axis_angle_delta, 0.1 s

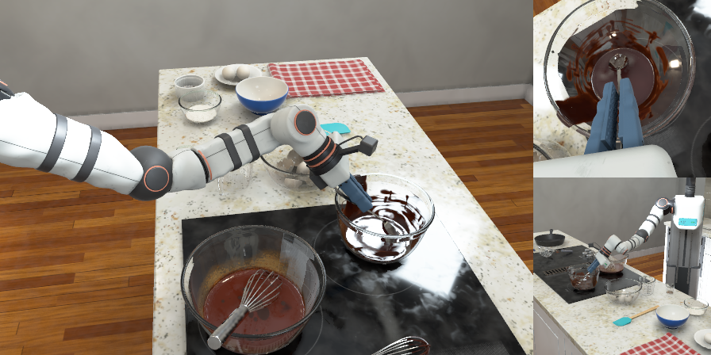R 538 -535 106, 27 -61 -74, -87 -49 9, 8. Camera -153 -799 719, 64 46 -61, 59 -81 1

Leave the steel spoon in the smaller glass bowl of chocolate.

position: 0.1 -0.3 -0.7; rotation: 0.84 0.55 -0.03 0.6; gripper: 0.0
